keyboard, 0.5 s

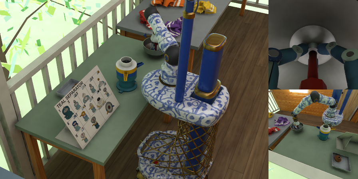R 173 1470 2236, 0 100 1, 74 -1 68, 17, tips 0 -17 146, 14 8 145, -14 8 145. Base. Camera 2242, 0 64 77, 100 -1 0

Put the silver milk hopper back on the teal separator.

> a20 r67 s36 x15 thumb 0 6 -5 index -6 -3 -8 middle 5 -3 -7
